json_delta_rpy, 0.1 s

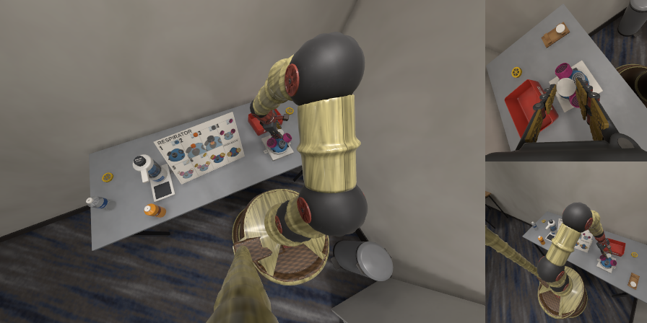R 491 -148 185, 5 -50 -86, -92 32 -24, 44. Base. Camera 34 176 935, 40 -10 -91, -25 -97 0

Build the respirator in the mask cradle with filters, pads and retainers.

{"arm": {"position": {"x": -1.6, "y": 15.8, "z": -9.0}, "rotation": {"roll": -1.1, "pitch": 1.9, "yaw": 3.2}, "grip": 0.32}}
